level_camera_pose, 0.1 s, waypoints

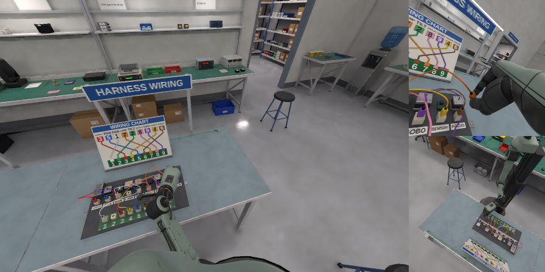R -185 713 452, -6 86 50, 22 -48 85, 1, tips 20 43 148, 21 72 150, 8 54 76, -13 51 67. Base. Head 46 42. Camera 1660, 0 67 74, 100 0 0
R454678363494586550522452585001t500500500i500500500m500500500r500500500 B500500500 E500500

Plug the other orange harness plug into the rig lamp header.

R436678353469580552546465581000t501514496i503484494 B500500499 E499500
